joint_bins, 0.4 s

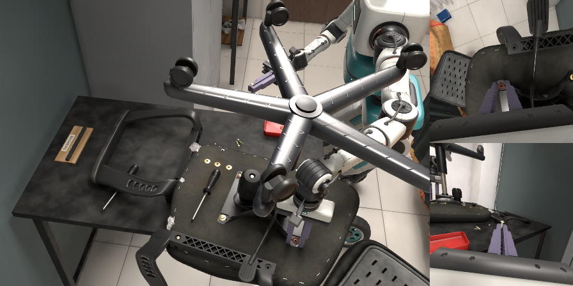R joints 21 16 -64 101 -35 -12 -120, 454 168 828, 58 81 0, 81 -58 0, 4. L joints 78 93 -79 47 91 -90 36, 247 782 842, 0 0 -100, 99 -13 0, 23. Torso joints 274. Base. Camera 339 1448 1845, 13 -69 -72, -98 -21 2

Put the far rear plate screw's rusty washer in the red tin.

128 128 128 128 128 128 128 0 127 128 127 128 129 130 128 27 128 128 128 128
